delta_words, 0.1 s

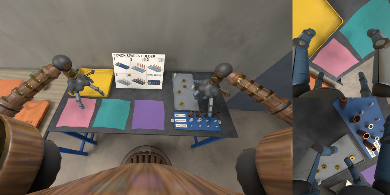R 412 723 431, 0 100 -1, -100 0 -9, 37, tips 0 -28 178, 146 0 158, 0 28 179, -146 0 158. L -424 679 440, 0 100 0, 100 0 -3, 195, tips 0 110 179, 110 0 179, 0 -110 179, -110 0 179. Base. Camera 847, 0 86 51, 100 0 0

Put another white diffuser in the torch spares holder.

R right 2 away 39 tipaway 1 close 1t500500500i500500500m500500500r500500500 L right 0 tipaway 0 B500500500
